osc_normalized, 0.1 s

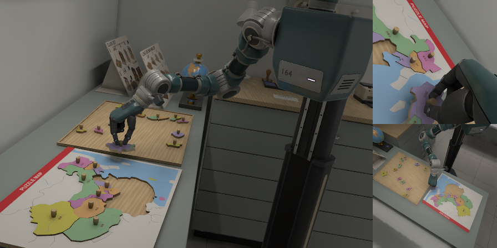R 366 -405 81, -1 0 -100, 94 -34 -1, 2, tips 15 35 125, 16 57 126, 6 45 65, -10 41 58, -21 41 53. Base. Camera 959 545 564, -64 -70 -33, -76 63 14

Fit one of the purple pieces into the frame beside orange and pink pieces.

[0.092, 0.123, 0.001, 0.005, 0.004, 0.164, 0.99, 0.000, 0.000, 0.000, 0.000, 0.000, 0.000, 0.000, 0.000, 0.000, 0.000, 0.000, 0.000, 0.000, 0.000, 0.000, 0.000, 0.000, 0.000]
